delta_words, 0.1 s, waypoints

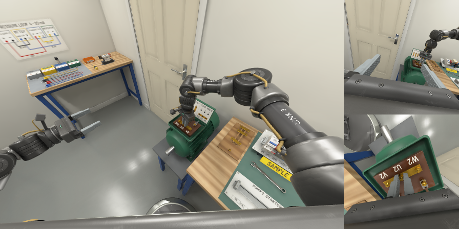R 83 585 458, 0 100 0, -49 0 87, 12. L -366 396 346, 68 7 73, 74 -5 -67, 110. Camera 658, 0 74 68, 100 0 0

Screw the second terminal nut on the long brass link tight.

R away 1 cw 53 close 12 L right 1 away 1
